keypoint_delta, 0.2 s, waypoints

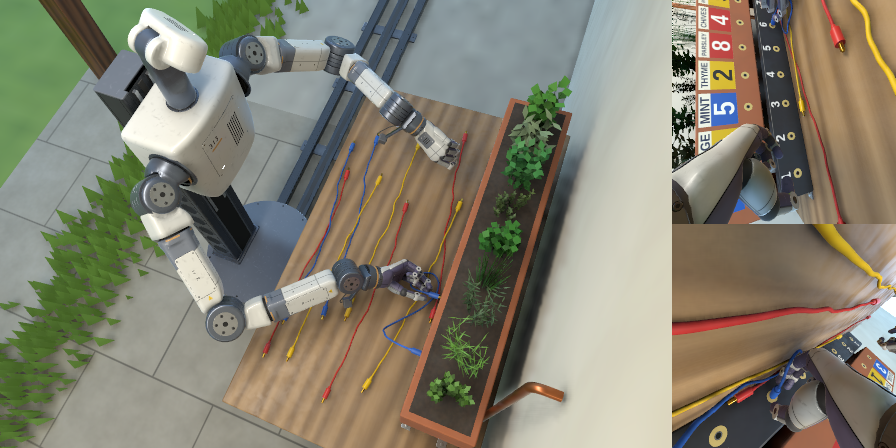R 92 1381 438, 87 16 -48, 33 54 77, 25, tips 15 27 124, 23 67 126, 6 67 126, -10 40 66, -21 39 60. L 199 1332 839, 71 67 22, -29 0 96, 16, tips 17 -25 107, 17 -69 108, 6 -43 74, -10 -40 66, -21 -39 60. Base. Camera 1422, -9 90 42, 99 10 0

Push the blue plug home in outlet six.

R502504500505508512496492489t500509500i500498500m500489500r500500500l500500499 L501501499498500504501500496t500500500i500501500m500500500r499499499l500500500 B500500501
